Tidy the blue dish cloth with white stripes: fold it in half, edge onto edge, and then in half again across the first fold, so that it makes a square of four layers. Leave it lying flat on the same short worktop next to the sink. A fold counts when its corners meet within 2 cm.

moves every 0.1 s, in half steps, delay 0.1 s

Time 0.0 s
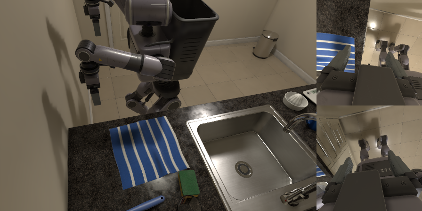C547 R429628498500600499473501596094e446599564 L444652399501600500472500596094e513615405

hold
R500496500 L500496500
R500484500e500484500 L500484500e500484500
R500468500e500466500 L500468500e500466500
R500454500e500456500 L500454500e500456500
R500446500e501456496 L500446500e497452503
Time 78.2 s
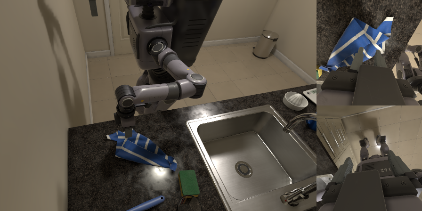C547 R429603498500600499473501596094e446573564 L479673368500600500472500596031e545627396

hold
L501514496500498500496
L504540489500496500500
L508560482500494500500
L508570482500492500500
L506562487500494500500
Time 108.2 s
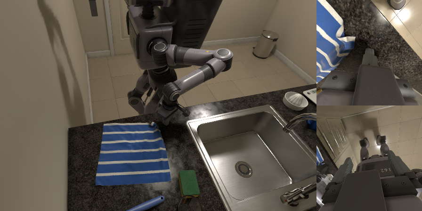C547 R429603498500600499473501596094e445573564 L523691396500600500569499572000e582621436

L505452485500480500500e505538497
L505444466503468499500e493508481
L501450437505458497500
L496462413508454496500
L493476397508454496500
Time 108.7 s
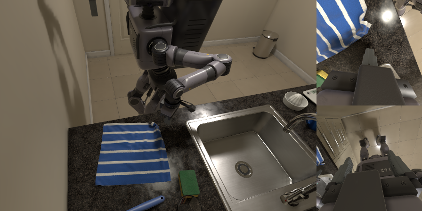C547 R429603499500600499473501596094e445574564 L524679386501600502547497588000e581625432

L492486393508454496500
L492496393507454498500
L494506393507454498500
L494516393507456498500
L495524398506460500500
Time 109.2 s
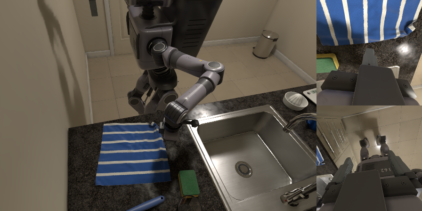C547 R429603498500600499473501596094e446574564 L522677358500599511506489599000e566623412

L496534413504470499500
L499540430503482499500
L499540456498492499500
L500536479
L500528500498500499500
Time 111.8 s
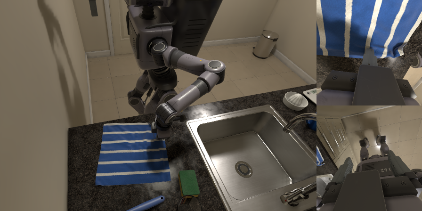C547 R429603498500600499473501596094e445573564 L514690374498599514486486598000e569623414

L489500547
L490500545
L491500541
L494500532
L497500522e506506506
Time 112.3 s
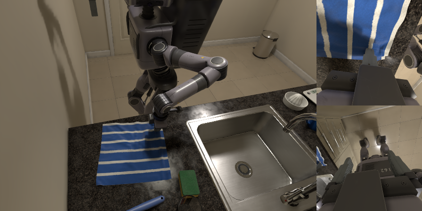C547 R429603498500600499473501596094e445573564 L512690386498599513486486598000e572621419

L498500512
hold
hold
hold
L500500513496500499500
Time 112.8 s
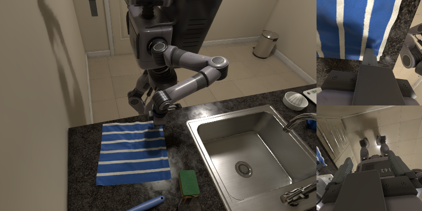C547 R429603498500600499473501596094e445573564 L511690389498599514486486598000e573621420

L500500525490500499500
L506500527484500497500
L512502523482500498500
L515502513488500498500
L515502505494500500500
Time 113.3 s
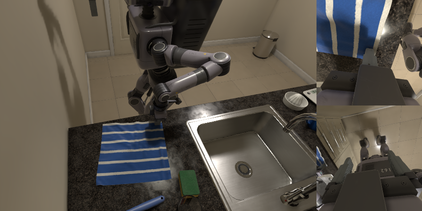C547 R429603498500600499473501596094e445573564 L513690395500600502486498599000e576619425

hold
L502500501
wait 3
L500502500
L500504500
L500504500
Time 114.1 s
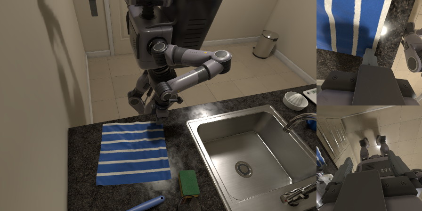C547 R429603498500600499473501596094e445573564 L514691395500600500486500599000e577619428

L502504501
L506502500
L513502500
L517502499
L516502501
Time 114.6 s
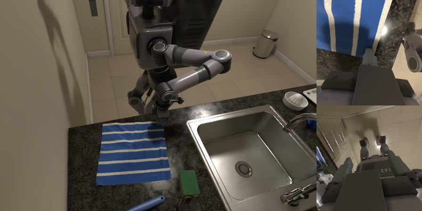C547 R429603498500600499473501596094e445573564 L516691395500600500486500599000e578619429

L513502500
L508502501
hold
hold
hold
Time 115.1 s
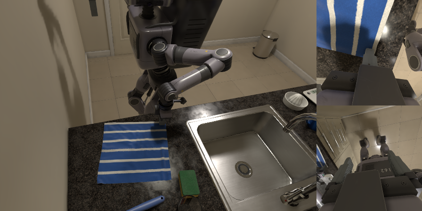C547 R429603498500600499473501596094e445573564 L518691395500600500486500599000e579618431

L500492500
L500480500500500500528
L494470494
L483464482
L460460454499508496500
L438456425498518493500e446502413
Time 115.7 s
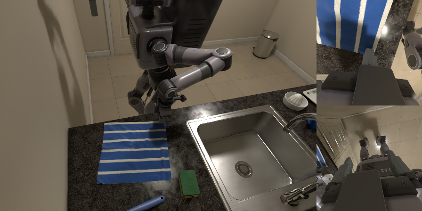C547 R429603499500600499473501596094e445573564 L517685393500600500486500599005e578617430

L424460410498526493500e427514399
L422466408497530491500e416520402
L422472408495534490500
L419478405495536490500
L420482403495534490500
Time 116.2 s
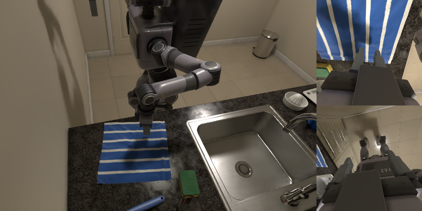C547 R429603498500600499473501596094e445573564 L498675371507600498510501600028e559621406

L420486403493534489500
L420488401493534489500
L420494401493534489500
L425502407495532490500
L431504413495530490500
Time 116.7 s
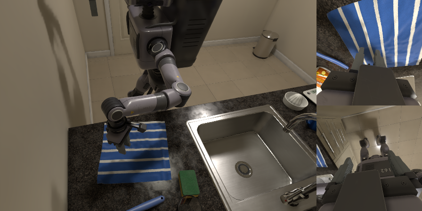C547 R429603498499600499473501596094e445573564 L476672345514599492540502592028e526637390

L443506427494526492500
L457510444494520494500
L467514452494516494500
L472516455494514494500
L481518467493512496500
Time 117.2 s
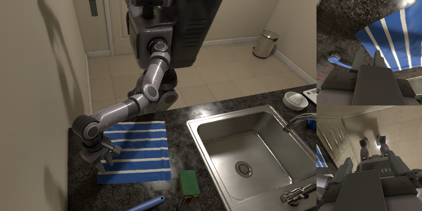C547 R429603498500600499473501596094e445573564 L462675329519597488559499581028e494639391

L490516478495510496500
L500510485
L500502494
hold
hold
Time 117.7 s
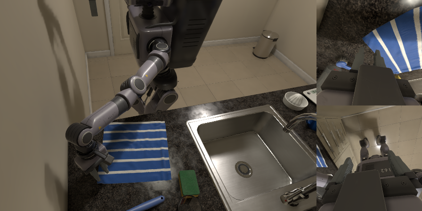C547 R429603498500600499473501596094e445573564 L459679325520597484564499576028e484634395

hold
hold
L501512498
L504532495
L506546494
L506548494
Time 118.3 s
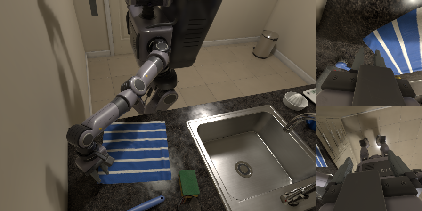C547 R429603498500600499473501596094e445573564 L459682324520597484564499577028e484635395

L508542496
L506532496
L504522495
L501512498
L503512499500500500500
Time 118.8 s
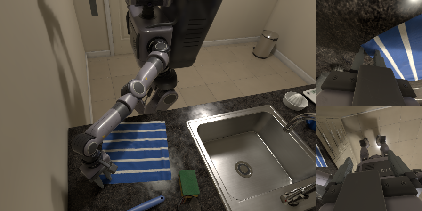C547 R429603499500600499473501596094e445573564 L461691323520597484564500577028e484638395

hold
L501510498
L501508498
hold
L501508498500500500493
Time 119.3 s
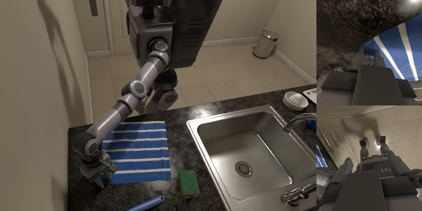C547 R429603499500600499473501596094e445573564 L461691323520597484564500576028e484639395

L502508501
L504508501500500500490
L505508504
L507508504
L505508504501500498491
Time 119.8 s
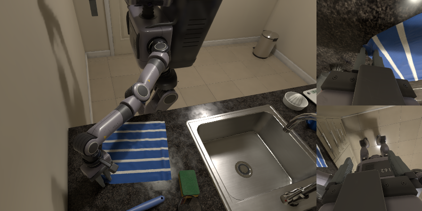C547 R429603499500600499473501596094e445573564 L461691323519597484564500576018e489642393

L505508504501500498491
L504508506500500500495
L506508506
hold
L503508503
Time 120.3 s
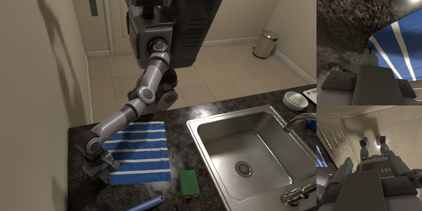C547 R429603499500600499473501596094e445573564 L462691324519597483564501576003e494645392

L503508503
hold
hold
L502506501
L506498508501496498500
